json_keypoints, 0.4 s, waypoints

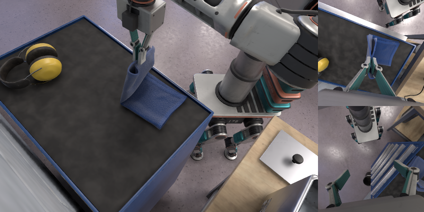R 342 12 1183, 0 0 -100, 0 100 0, 144. L 586 300 1124, 0 0 -100, -79 61 0, 4. Camera 600 775 1596, -11 -54 -83, -99 5 10
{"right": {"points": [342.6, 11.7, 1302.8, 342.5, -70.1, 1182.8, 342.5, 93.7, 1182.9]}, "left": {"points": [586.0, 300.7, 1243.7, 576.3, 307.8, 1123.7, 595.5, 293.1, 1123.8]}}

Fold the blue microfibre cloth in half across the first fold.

{"left": {"points": [586.2, 300.6, 1243.8, 578.0, 306.5, 1123.8, 593.9, 294.3, 1123.8]}}
